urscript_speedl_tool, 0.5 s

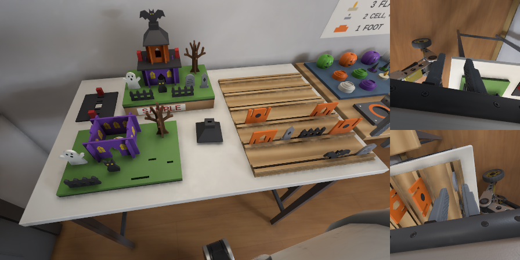R 464 351 269, 0 100 0, 15 0 -99, 24. L -468 271 84, 0 100 0, -4 0 100, 34. Base. Head -17 50. Camera 438, 0 77 64, 100 0 0

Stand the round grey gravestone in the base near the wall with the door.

speedl(in_tool([-0.001, 0.000, 0.062, 0.00, 0.00, 0.00]), a=5) # right
rq_move(200) # right
speedl(in_tool([0.000, 0.000, 0.000, 0.00, 0.00, 0.00]), a=5) # left
rq_move(176) # left
set_base([0.000, 0.000, 0.000])
set_head([0.00, 0.00])
